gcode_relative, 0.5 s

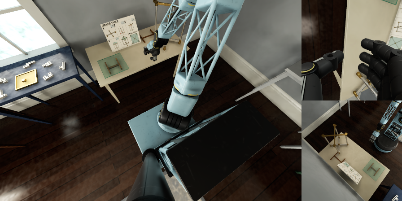R 661 -189 938, 49 3 -87, 87 6 50, 32, tips 0 -29 176, 30 27 178, 0 27 178, -30 27 178. Base. Camera -8 173 1615, 36 -20 -91, -48 -88 0

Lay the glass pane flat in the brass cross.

G91 G1 X28.7 Y101.0 Z-59.4 A0.8 B-8.7 C-1.4 S32.5
